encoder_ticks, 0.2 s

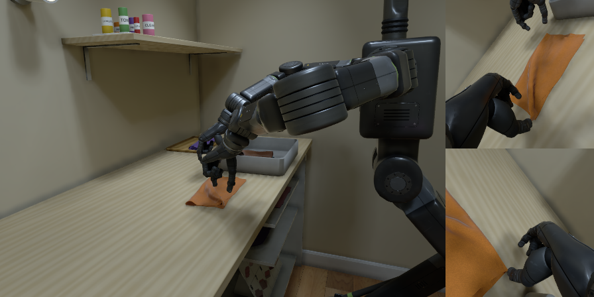R joints 91 17 -108 81 62 -43 54, 566 22 871, -1 3 -100, 88 47 1, 28, tips 15 17 124, 15 77 125, 6 43 74, -10 40 66, -22 39 60. L joints 79 70 -97 122 48 -46 45, 428 242 867, 2 0 -100, -91 41 -2, 27, tips 15 -17 125, 15 -76 125, 6 -43 74, -10 -40 66, -21 -39 59. Torso joints 295. Base. Camera 77 1053 1191, 38 -89 -24, -92 -39 -2
3084,2238,815,2973,2754,1562,2662,28,15,17,124,15,77,125,6,43,74,-10,40,66,-22,39,60,2945,2841,939,3441,2590,1529,2558,27,15,-17,125,15,-76,125,6,-43,74,-10,-40,66,-21,-39,59,295,0,0,2048

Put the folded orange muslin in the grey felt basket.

3085,2241,816,2967,2785,1581,2603,28,15,17,124,15,77,125,6,43,75,-10,40,66,-21,39,60,2953,2836,935,3434,2615,1540,2510,27,15,-18,125,15,-76,125,6,-44,74,-10,-40,66,-21,-39,59,295,0,0,2048
